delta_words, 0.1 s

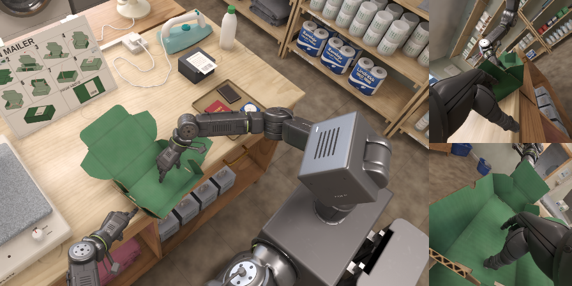R -67 1071 585, -1 100 0, -68 0 -73, 48, tips 13 -2 105, 13 81 105, 5 36 62, -8 34 56, -18 33 50. L -176 1034 384, 18 90 40, -43 44 -79, 60, tips 13 10 103, 12 -88 104, 5 -37 62, -8 -34 56, -18 -33 50. Base. Camera 1945, 7 83 56, 100 -9 0

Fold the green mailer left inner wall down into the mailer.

R right 3 down 10 away 2 tipaway 0 close 15t503503500i501492501m500500500r500500500l500500500 L right 8 down 10 away 18 tipnear 2 ccw 1 tipright 1 open 2t500500500i501496499m499500500r500499499l500500499 B500500500
